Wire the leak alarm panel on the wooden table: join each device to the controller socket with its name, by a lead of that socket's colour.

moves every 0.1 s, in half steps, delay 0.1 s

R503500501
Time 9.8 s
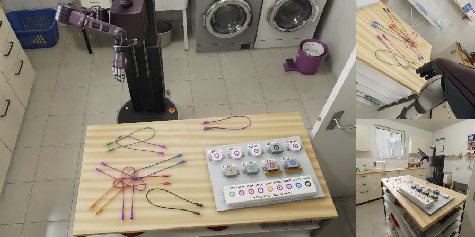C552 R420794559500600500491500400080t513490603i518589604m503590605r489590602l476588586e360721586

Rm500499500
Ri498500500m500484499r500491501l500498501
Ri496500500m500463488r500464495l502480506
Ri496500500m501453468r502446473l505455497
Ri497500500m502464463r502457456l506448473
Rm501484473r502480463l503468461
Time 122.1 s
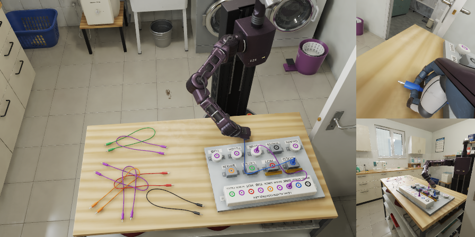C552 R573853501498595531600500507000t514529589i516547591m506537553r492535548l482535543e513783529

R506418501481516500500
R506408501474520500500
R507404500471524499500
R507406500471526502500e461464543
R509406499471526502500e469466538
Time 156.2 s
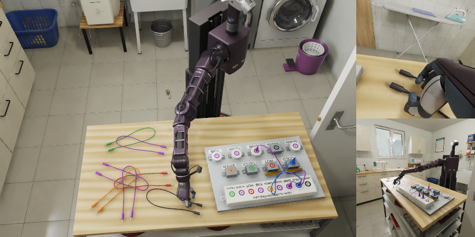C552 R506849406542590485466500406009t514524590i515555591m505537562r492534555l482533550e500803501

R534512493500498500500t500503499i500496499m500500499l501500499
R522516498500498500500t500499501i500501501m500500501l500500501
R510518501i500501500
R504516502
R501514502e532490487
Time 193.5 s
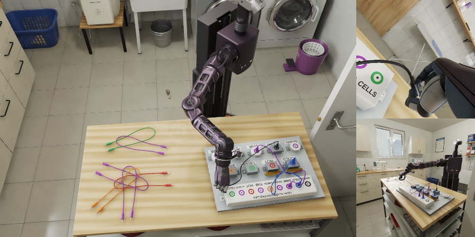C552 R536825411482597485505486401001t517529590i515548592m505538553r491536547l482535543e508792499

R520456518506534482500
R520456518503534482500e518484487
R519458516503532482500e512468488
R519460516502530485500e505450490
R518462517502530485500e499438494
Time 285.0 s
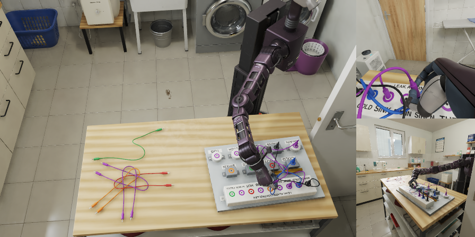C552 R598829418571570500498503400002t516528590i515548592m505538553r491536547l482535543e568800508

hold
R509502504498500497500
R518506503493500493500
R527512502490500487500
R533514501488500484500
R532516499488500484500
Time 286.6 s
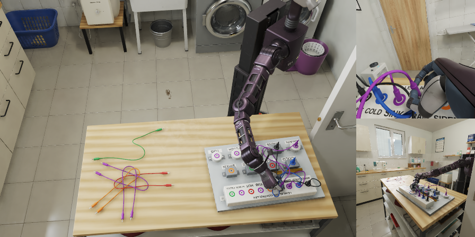C552 R606833417580560493498492400001t514529590i516548592m505538553r491536547l482535543e571808510

R502498503504500500500
R499498503509500499500
R498496501516500499500
R498496501521500499500
R499498503519500500500
R500498504514500501500
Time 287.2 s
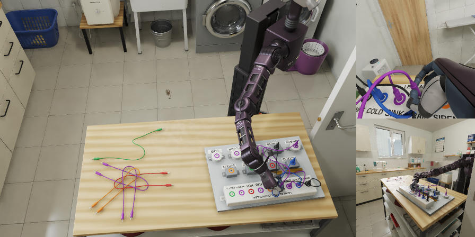C552 R606833417580560499498502400001t514529590i516548592m505538553r491536547l482535543e573806508

hold
R502498503503500501500
hold
hold
hold
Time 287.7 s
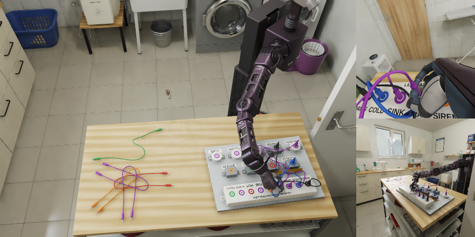C552 R606833417580560503498509400001t514529590i516548592m505538553r491536547l482535543e574804506

R502500503497500499500
R504502502496500500500
R504504502
R502506503
R499506503
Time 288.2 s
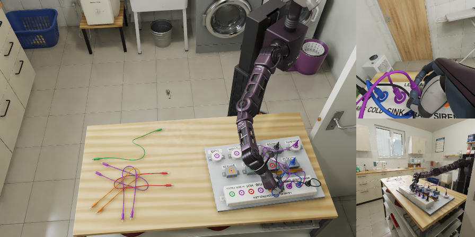C552 R606834417580560502498507400001t514529590i516548592m505538553r491536547l482535543e574805506

R498506504
R498504504
hold
Rt502508497i501490495
Rt502510496i501489494
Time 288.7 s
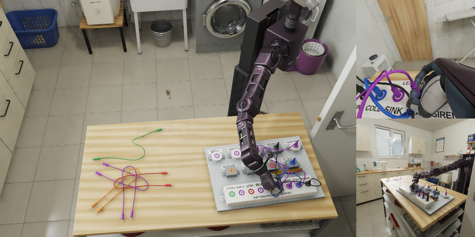C552 R606835417580560502498507400001t514529590i517548592m505538553r491536547l482535543e575805506

Rt502512494i501487492
Rt500508497i499492495
Rt501509496i500491494
R501502502t502510495i502489493
R501506502t502512494i503487492
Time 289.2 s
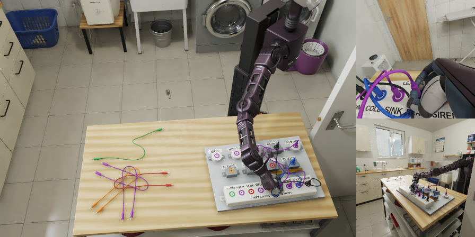C552 R606835417580560502498507400001t514529590i515548592m505538553r491536547l482535543e575805506

R502508503t502514493i503485491
R502510503t503515492i504484490
R500508504t503517491i504483488
R500510504
R502508503
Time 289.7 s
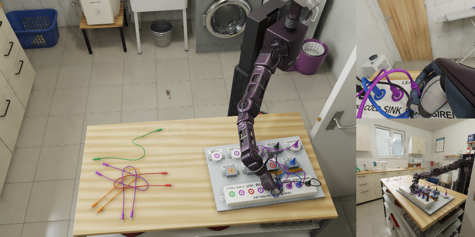C552 R606836417580560502498507400001t514529590i515548592m505538553r491536547l482535543e575806506

hold
hold
R502502503
R502500503t502512494i503488492m500500502r500500501l500500501
Rt501503498i501498497m500500505r500498506l501498504
R500498504t501497500i500505499m500498507r500499505l501498505
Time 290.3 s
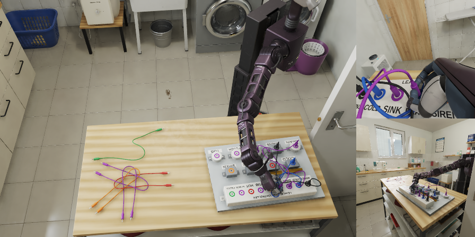C552 R606836417580560502498507400001t514529590i515548592m505538553r491536547l482535543e575806506

R499490503t500495501i499506499m500499504r500499507l501498506
R498484501t500495501i499506500m500500505l500499505
R498478501i499503500
R498478501t500499500i500501500m500500503
R499484503i500499500
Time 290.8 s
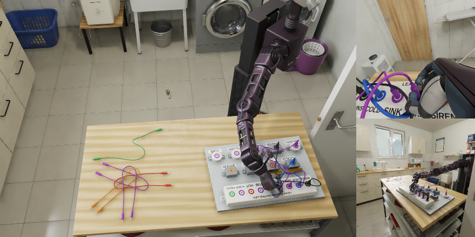C552 R605834417580560502498507400009t514524590i514555592m505537561r491534555l482533550e575805506

Rt500501500
hold
hold
R506498501t500504500i500495500
R507498500
Ri501495500
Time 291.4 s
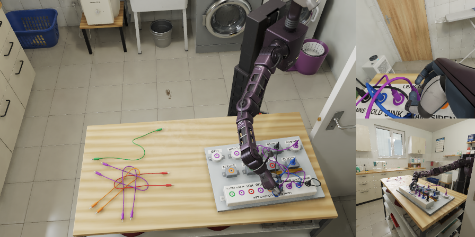C552 R605832416580560502498507400007t514525590i515554592m505536562r491534556l482533550e574804506

Rt500502500i501495500
Rt500497500i501495500
Ri500495500
Ri500495499
Ri500495499
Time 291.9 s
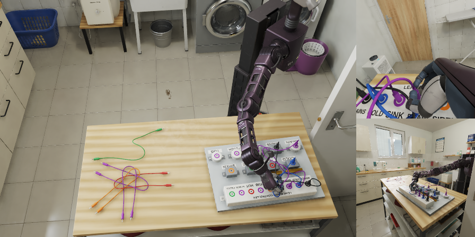C552 R606832416580560502498507400002t514526591i516546592m505536562r491534556l482533550e575804505

Ri501495499
Ri500498499
Rt501508497i501494496m500500499r500500499l500500499
Rt501514494i502490492m500500497r500500497l501500498
Rt501510496i501492495
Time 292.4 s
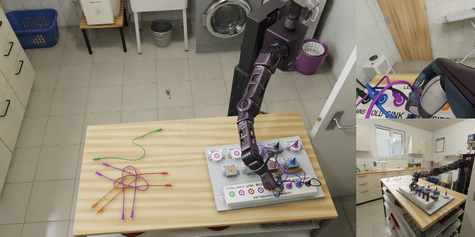C552 R606832416580560502498507400001t514525590i517542591m505536562r491534555l482533550e575804505

Rt501510496i500492494m500500497l501500498
Rt502510496i501491494m500500497r500500498l501500498
Rr500500498
Rm500500497r500500498l500500498
hold
Rm500500497r500500498l500500498
Rr500500498
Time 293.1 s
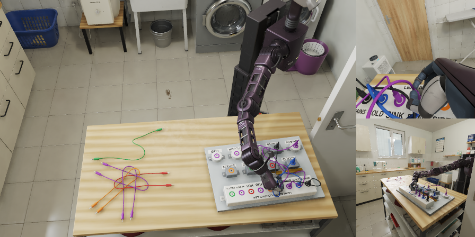C552 R606832416580560502498507400000t514527590i516541592m506537555r491534551l482533546e575804505

R499500503t502512495i502489493r500501498l500501498
Rt502514494i502488491m500501499r500501498
R499504503t503516492i503486489m500501499
R499510503t503518490i504485487r500501499l500501499
R499514503t503519489i504483486r500501499
R501518502500500500500t503519489i504483485
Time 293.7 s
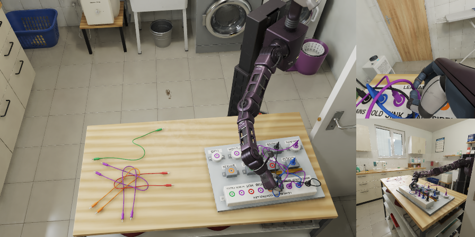C552 R605832416580560502498507400000t514528590i516541592m506537553r492535548l482534544e576804505

R501520502i504484487r500501499l500501500
R503524501
R501528502
R501530502
hold
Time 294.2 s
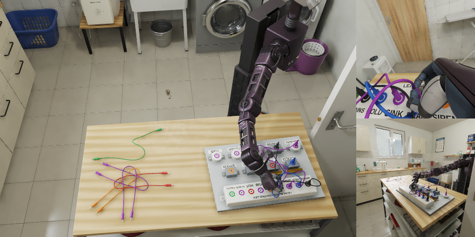C552 R606834416581559502498506400000t514529589i517541590m506537553r492536547l482535543e577804505

hold
R500508500t503518491i504484488
R500494500t502513495i502491493m500500502r500499501l500500501
R498492501t500502500i499505500m500499506r500500503l501497503
Rt500494501i498515501m500499505r500498507l501498506
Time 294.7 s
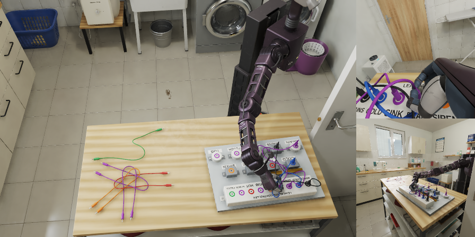C552 R606834416580560502498507400000t514529589i516541590m506537553r492536547l482535543e576804505

R492494502t500493502i498516501m500500507r500499504l500499503
R486490504t500493501l500500502
R473488505t500497500i499504500r500500502l500500501
R461484505l501499502
R455474504i500499500l500500501
